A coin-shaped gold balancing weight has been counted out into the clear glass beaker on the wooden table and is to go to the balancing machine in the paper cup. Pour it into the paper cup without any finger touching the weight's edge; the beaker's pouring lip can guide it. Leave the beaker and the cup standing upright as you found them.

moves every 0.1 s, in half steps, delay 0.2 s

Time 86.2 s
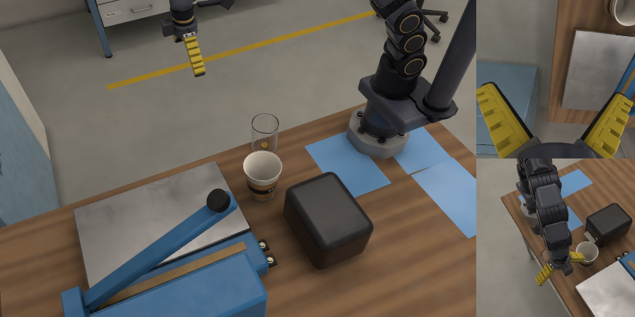C550 R469629430499600499540500408088e517566436

hold
R504504503500502498500
R509508507499504496500
R516516513497510491500
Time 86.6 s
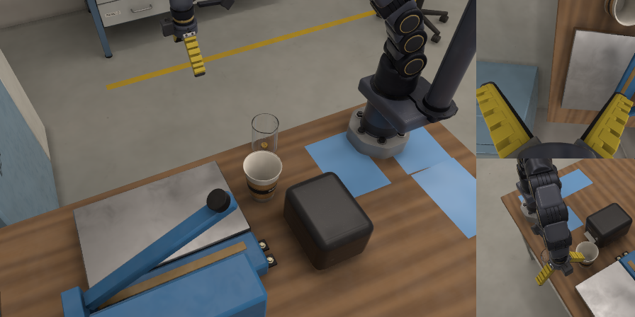C550 R470629430500600500539500408088e517566436

R525524520498516486500
R534532527497520481500
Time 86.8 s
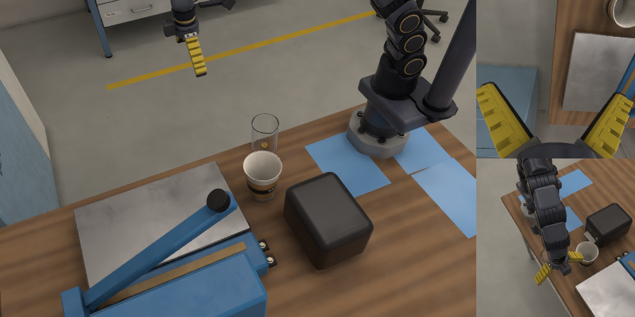C550 R471630431501600499537498407088e517566437

R540538532495524477500
R542542533496526475500
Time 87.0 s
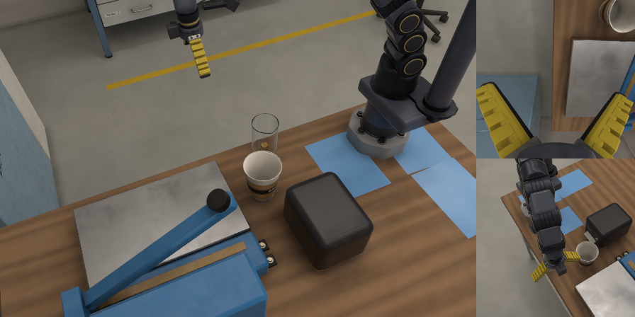C550 R475634434509600497529494404088e516568440

R540542528496526475500
R539542526496526475500
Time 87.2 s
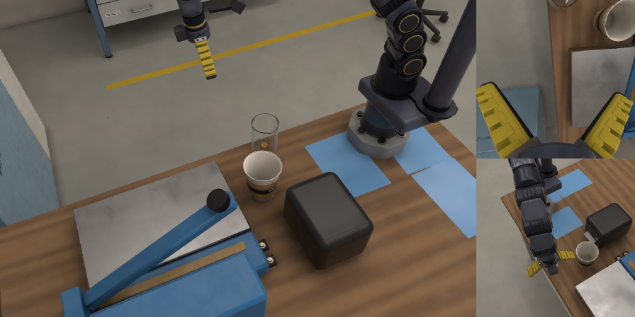C550 R478638437516599495521491403088e516568442

R537544526496526475500
R533542523493526477500
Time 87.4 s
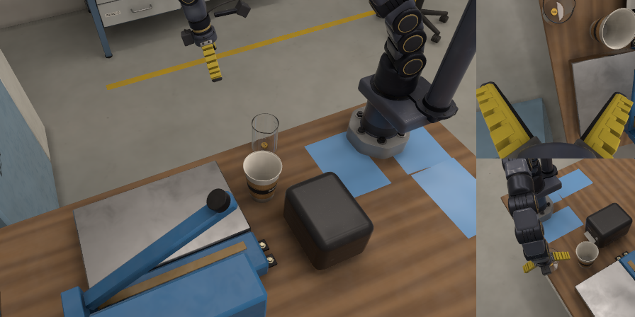C550 R483642440525597491510488401088e514571446

R531540521493528477500
R530542519496528475500
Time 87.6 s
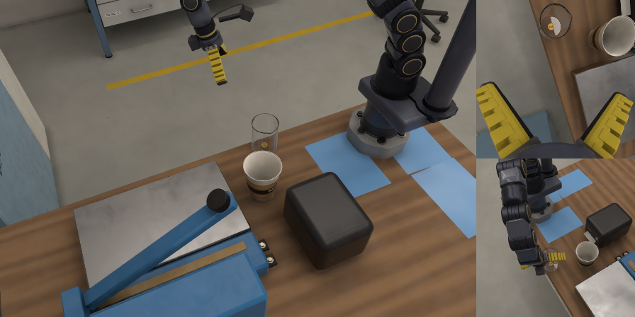C550 R488649443534593485496485401088e512576452

R530542517496526475500
R528542514496526475500
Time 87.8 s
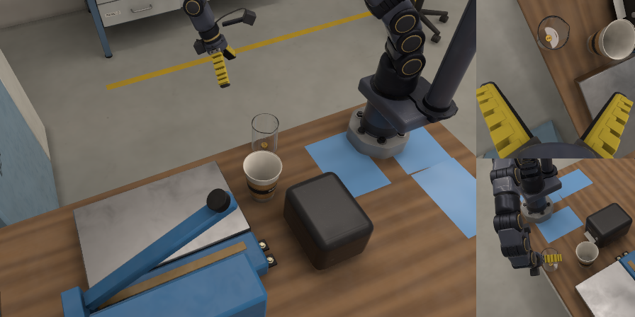C550 R490652445539590480487484402088e511577454

R526542512496526475500
R525542510494526475500
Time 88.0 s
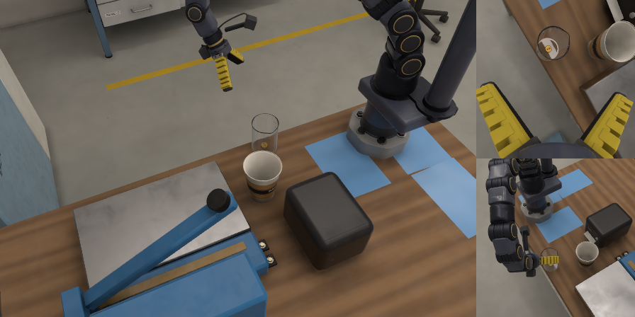C550 R493657447545586475476484404088e509582458

R521542507494526475500
R519542505496528475500
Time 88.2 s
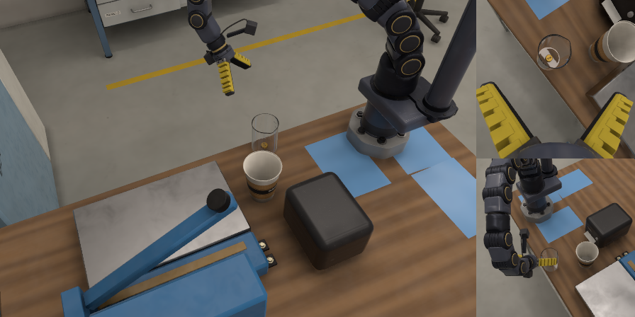C550 R496661448550581468465485408088e507586462

R518540503495528477500
R516542500495526477500
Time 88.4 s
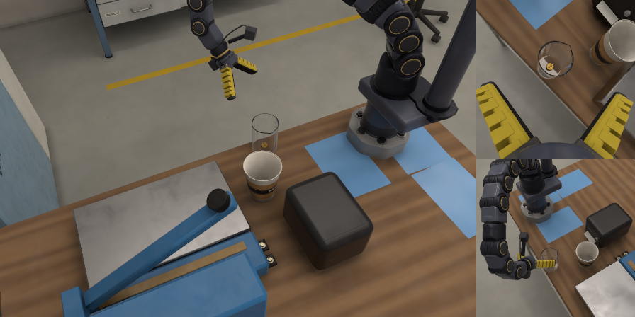C550 R499666449554575461454487412088e506592465

R514542498496526475500
R510538498495524477500
